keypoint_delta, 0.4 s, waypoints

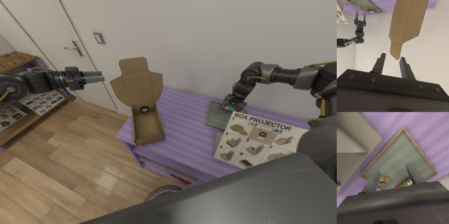R 385 560 462, 0 100 0, -62 0 79, 72. L -318 294 466, 82 21 53, -54 -2 84, 40. Base. Head -15 50. Camera 680, 0 77 64, 100 0 0

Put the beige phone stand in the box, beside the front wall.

R626548486478499486524500512 L539493545498491505501490506 B500500500
